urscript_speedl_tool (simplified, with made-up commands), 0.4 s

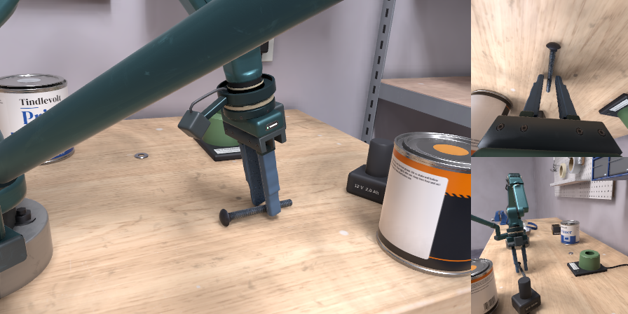R 52 256 501, 21 97 14, -55 0 83, 24. Camera 275, 2 36 93, 100 -4 0

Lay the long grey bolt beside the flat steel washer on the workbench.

speedl(in_tool([0.002, 0.000, 0.005, 0.00, 0.00, 0.00]), a=5)
rq_move(178)
